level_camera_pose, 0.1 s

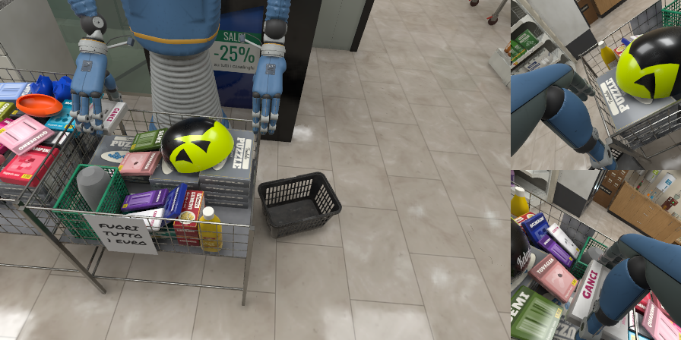R -505 774 882, 3 100 -6, -13 -6 -99, 154, tips 26 -20 195, 37 168 198, 7 164 200, -22 164 194. L 68 775 941, 0 100 0, 6 0 100, 154, tips 26 17 196, 37 -167 199, 7 -168 200, -22 -169 194. Camera 1644, 5 77 64, 100 -6 0
R374694471503600494487494401154t500500500i500500500m500500500r500500500 L517694485500600500506500600154t500500500i500500500m500500500r500500500

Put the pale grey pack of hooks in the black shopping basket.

R375687471503600494487495401145t499528506i500484505m500492501r501493502
